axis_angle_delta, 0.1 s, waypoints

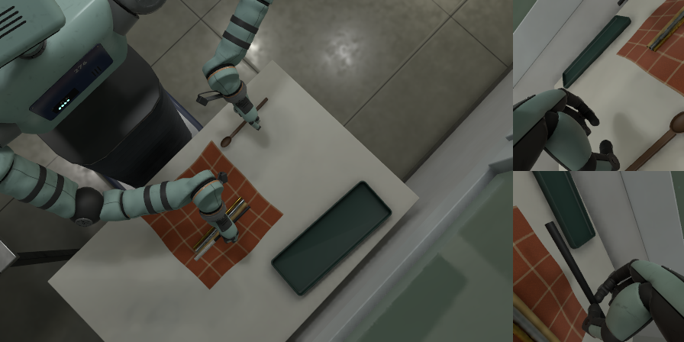R 512 -17 117, -1 -34 -94, 100 -3 0, 0, tips 15 30 90, 16 46 92, 5 37 55. L 338 255 90, 0 0 -100, -100 -3 0, 14, tips 14 -21 91, 14 -58 92, 5 -37 62. Base. Camera 580 39 1451, -9 9 -99, 72 70 0

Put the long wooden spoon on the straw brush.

right position: -2.2 0.7 -4.1; rotation: 0.00 0.97 0.23 0.1; gripper: 0.0; thumb: 0.1 0.3 -0.2; index: 0.1 -0.4 -0.2; middle: 0.0 0.0 0.1
left position: -1.3 0.2 -4.6; rotation: 0.39 -0.86 -0.33 0.1; gripper: 1.3; thumb: -0.1 0.0 0.0; index: 0.0 0.0 0.0; middle: 0.0 0.0 0.0
base: 0.0 0.0 0.0
